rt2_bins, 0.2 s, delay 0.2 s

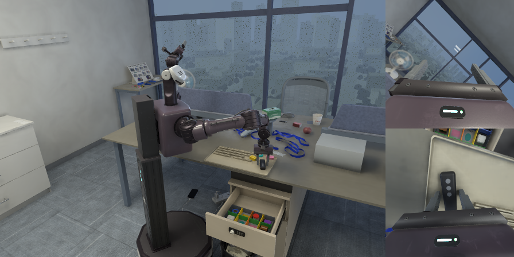R 549 -206 333, 0 0 -100, -82 57 0, 46. L 296 442 999, 56 77 30, 46 -60 65, 110. Base. Camera -390 -1376 1179, 35 86 -38, 92 -40 -5

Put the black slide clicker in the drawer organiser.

0 128 128 128 128 128 130 164 128 128 128 128 128 128 0 128 128 128
